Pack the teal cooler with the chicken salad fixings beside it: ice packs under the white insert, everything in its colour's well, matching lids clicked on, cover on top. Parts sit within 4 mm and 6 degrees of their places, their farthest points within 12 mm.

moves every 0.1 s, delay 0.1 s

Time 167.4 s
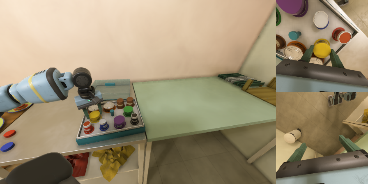C532 R607533231500600501413500549110e606497155 L444599347500600500417500444054e379551306 E530532

hold
hold
hold
L500491500
L498480500
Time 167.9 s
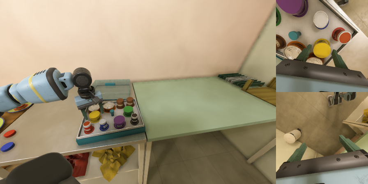C532 R607533231500600501413500549110e606497155 L444598347500600500417500444069e379551306 E530532

L486476497
L470478495
L457489493499501500500
L450501491
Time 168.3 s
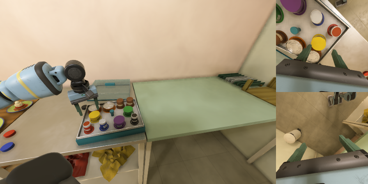C532 R607533231500600501413500549110e606497155 L438589346500600500417500444069e375549302 E530532

L447508491500501501500
L447509491500502501500
L448510491500502500500e481494460
L448509492e484496461
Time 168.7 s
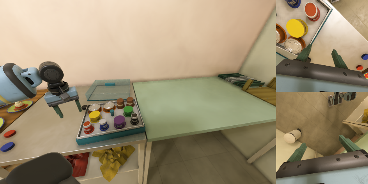C532 R607533231500600501413500549110e606498155 L416591342500600500416500446069e364546285 E530532

L447509492500501500500
L448509491
L448509491500501500500
L448509491500502500500
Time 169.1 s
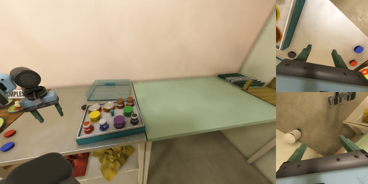C532 R607532231500600501413500549110e606497155 L392595338501600500415500448069e359543269 E530532

L448509492e496500477
L448510492500501501500e497502481
L448510492500501501500e498500484
L448510491500502501500e499499487
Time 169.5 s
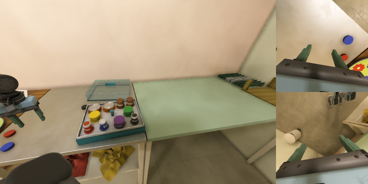C532 R607532231500600501413500549110e606497155 L370599335501600500414500450069e357542258 E530532

L449511491e499501491
L450511492500501500500e499504496
L460511494e500502498
L473511496e500502501
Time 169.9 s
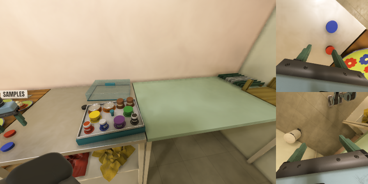C532 R607533231500600501413500549110e606497155 L347604331500600500413500451069e356543254 E530532

L487506498
L496502499
hold
hold
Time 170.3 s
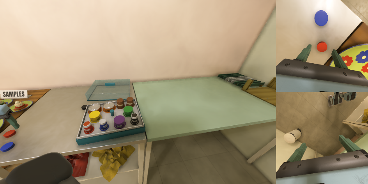C532 R607532231500600501413500549110e606497155 L339607329500600500412500452069e356543254 E530532

hold
L500508501500500500484
L500515501
L500516501
L500513500
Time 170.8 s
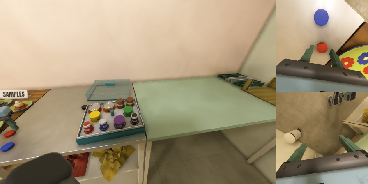C532 R607532231500600501413500549110e606497155 L339611330500600500412500452053e356544255 E530532

hold
L500502500
hold
hold
L500500500500500500478
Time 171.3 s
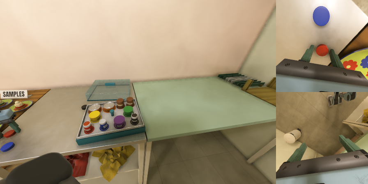C532 R607532231500600501413500549110e606497155 L339614330500600500412500452053e356544256 E530532

hold
hold
hold
L500498500
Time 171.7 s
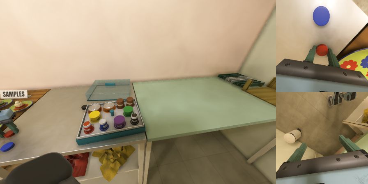C532 R607532231500600501413500549110e606497155 L339614330500600500412500452038e356544256 E530532

L504489500500500500492
L510480499
L524476499
L538476500e500496492
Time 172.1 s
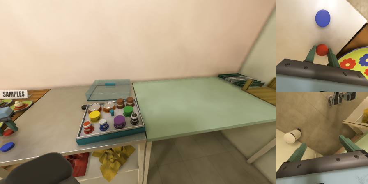C532 R607532231500600501413500549110e606497155 L342609329500600500412500452038e356543254 E530532

L547479500500500500500e500498495
L550484500e500498498
L552488499e500499502
L552490500
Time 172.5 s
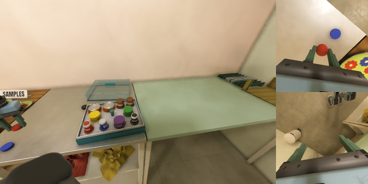C532 R607532231500600501413500549110e606497155 L360600329500600500413500452038e356541252 E530532

L552491500
L552492500
L554492499e502504520
L553492499
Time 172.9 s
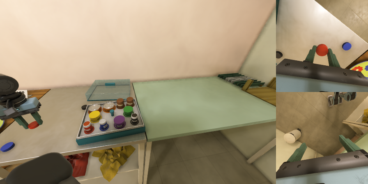C532 R607533231500600501413500549110e606497155 L383596329500600500413500452038e357541257 E530532

L553492500
L553493500
L552493500500500500500
L552492500
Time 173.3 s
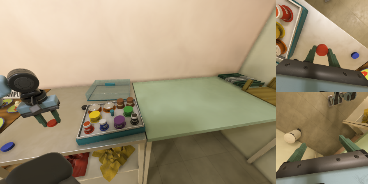C532 R607533231500600501413500549110e606497155 L406593329500600500412500452038e359542268 E530532

L553492500
L552493500
L548496500
L542498500
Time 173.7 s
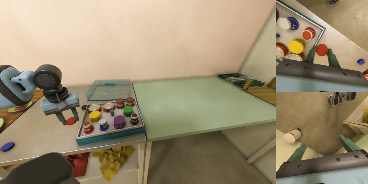C532 R607533231500600501413500549110e606497155 L432589329500600500412500452038e368547292 E530532

L529501500
L515503500
L505503500
hold
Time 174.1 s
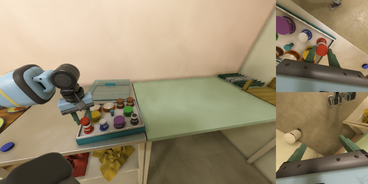C532 R607533231500600501413500549110e606497155 L442590329500600499412500452038e373549299 E530532

L500500500
hold
hold
L500505500
L500509500
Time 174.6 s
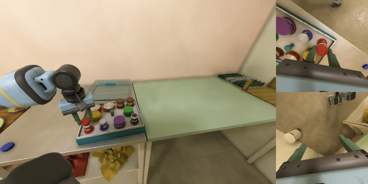C532 R607533231500600501413500549110e606497155 L443590329500600500412500452038e373549299 E530532

L500510500
L500509500
L500509500
L500510500
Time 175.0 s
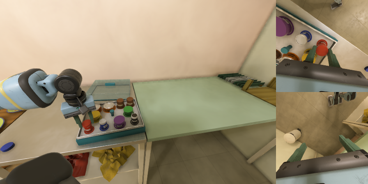C532 R607533231500600501413500549110e606497155 L443594329500600499412500452038e372549298 E530532

L500511500
L500514500
hold
L500512500
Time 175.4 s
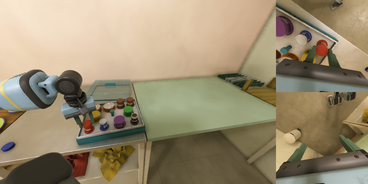C532 R607533231500600501413500549110e606498156 L443595329500600500413500452038e372549299 E530532

L500506500
L499501500
L500500500
hold
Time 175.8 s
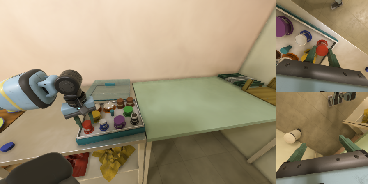C532 R607533231500600501413500549110e606497155 L443595329500600500412500452038e372549298 E530532

hold
hold
L500500500500500500515
hold
hold
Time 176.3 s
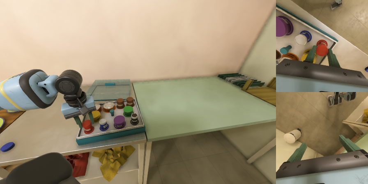C532 R607533231500600501413500549110e606497155 L443595329500600500412500452048e372549298 E530532

hold
L500498500
L499489500
L496480500
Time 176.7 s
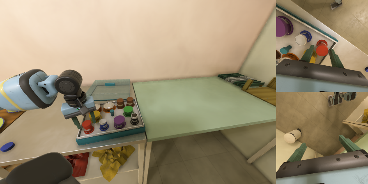C532 R607533231500600501413500549110e606497155 L443594329500600500412500452053e372549298 E530532

L484477497
L470480494
L459493492e475491460
L453506491e475494452
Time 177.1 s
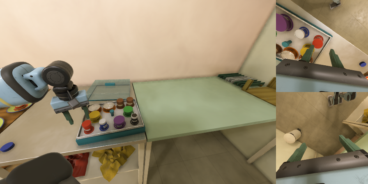C532 R607533231500600501413500549110e606497155 L436586328500600500413500452053e368547292 E530532

L451512491
L450513491
L450513491
L450512491
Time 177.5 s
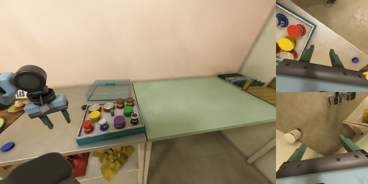C532 R607533231500600501413500549110e607498155 L415590324500600500412500452053e359543271 E530532

L451512491e494497457
L450513491e497500462
L451513491e499500466
L451513491e500499470
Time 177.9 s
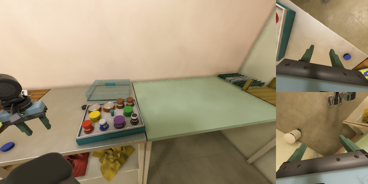C532 R607533231500600501413500549110e606497155 L393595320500600500413500452053e356541252 E530532

L450513491e501500474
L451513491e502501480
L452514492e502501484
L456515493e501503488
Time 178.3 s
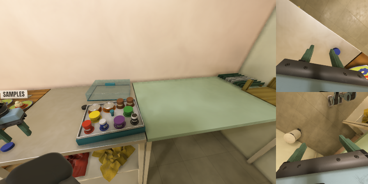C532 R607532231500600501413500549110e606497155 L371601316500600500413500452053e357541240 E530532

L466514494
L478511496
L489506498
hold
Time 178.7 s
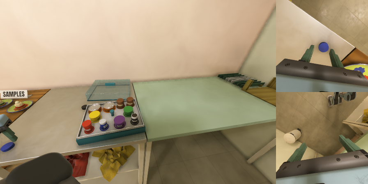C532 R607532231500600501413500549110e606497155 L355607313500600500413500452053e357543236 E530532

hold
hold
hold
L500508500
L500515500
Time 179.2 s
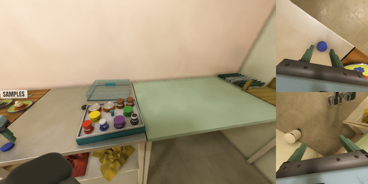C532 R607532231500600501413500549110e606497155 L355607313500600500413500452053e357543236 E530532

L500515500
L501512500
hold
L500502500
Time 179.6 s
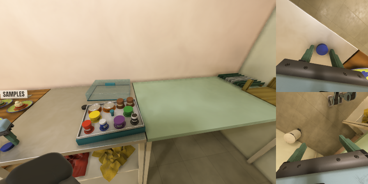C532 R607532231500600501413500549110e606497155 L355613313500600500413500452053e357543237 E530532

hold
hold
L500500500500500500478
hold
hold
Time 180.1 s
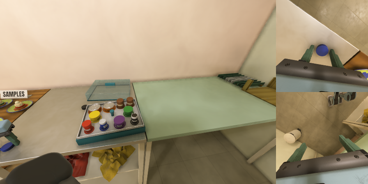C532 R607532231500600501413500549110e606497155 L355614313500600500413500452047e357544237 E530532

hold
L501498500
L508492502500500500492
L518486504e500499502
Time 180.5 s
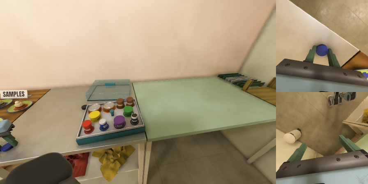C532 R607532231500600501413500549110e606497155 L355613313500600500413500452038e357543237 E530532

L532483506e499501505
L544483508
L550483510
L552484510
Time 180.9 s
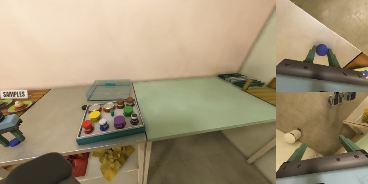C532 R607533231500600501413500549110e607498155 L368607316500600500413500451038e357543239 E530532

L552485509e500501528
L551486509e500503530
L551485510e501505535
L552485510
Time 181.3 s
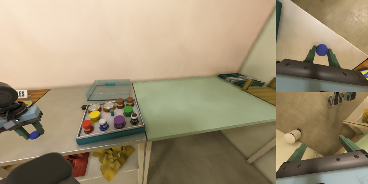C532 R607532231500600501413500549110e606497155 L391600320499600500413500452038e356542251 E530532

L551486510
L551486510
L552485510
L551486510
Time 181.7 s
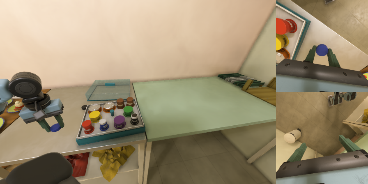C532 R607533231500600501413500549110e606497155 L414593324500600500412500452038e359544270 E530532

L552487510
L552487510
L552490510
L552493510
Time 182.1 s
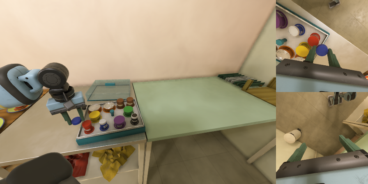C532 R607533231500600501413500549110e606497155 L436587328500600500412500452038e369547293 E530532

L548501510e535505540
L541508508
L525510505
L510510502
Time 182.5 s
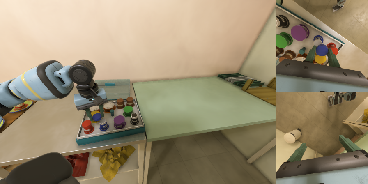C532 R607533231500600501413500549110e606497155 L457587332499600499413499452038e385550312 E530532

L502507500
L500503499500500499500
hold
hold
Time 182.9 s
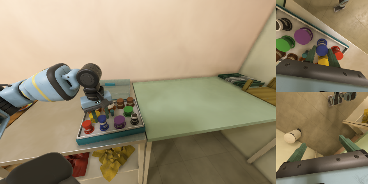C532 R607533231500600501413500549110e606497155 L460590333500600500413500451038e386551313 E530532

hold
L500504500
L500508500
L500510500
L500509501
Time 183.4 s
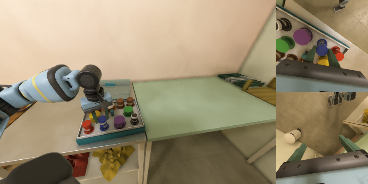C532 R607533231500600501413500549110e606498155 L460592333500600499413500452038e386551313 E530532

L500509500
L500509500
L500511500
L500513500
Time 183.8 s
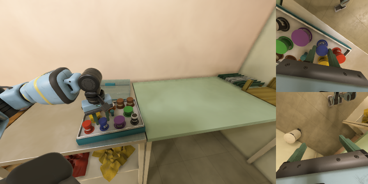C532 R607533231500600501413500549110e606498155 L460595333501600500413500452038e386552313 E530532

L500513500
L500512500
L499507500
L499502500
